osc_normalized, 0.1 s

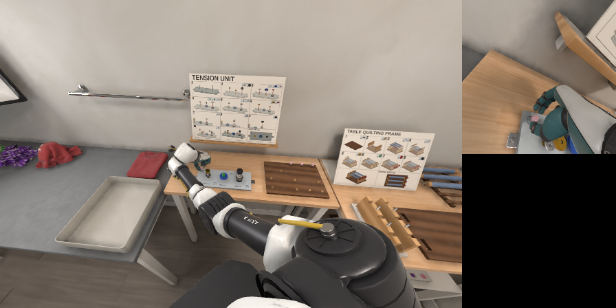R 638 -279 849, 0 0 -100, 50 -87 0, 22, tips 15 28 124, 23 65 125, 7 65 125, -10 41 64, -22 40 58. Base. Head -37 41. Camera 71 -53 1483, 59 -45 -67, -60 -80 1

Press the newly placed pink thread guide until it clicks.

[0.008, -0.018, 0.023, 0.000, 0.000, 0.000, 0.54, 0.000, 0.000, 0.000, 0.000, 0.000, 0.000, 0.000, 0.000, 0.000, 0.000, 0.000, 0.000, 0.000, 0.000, 0.000, 0.000, 0.000, 0.000, 0.000, 0.000]
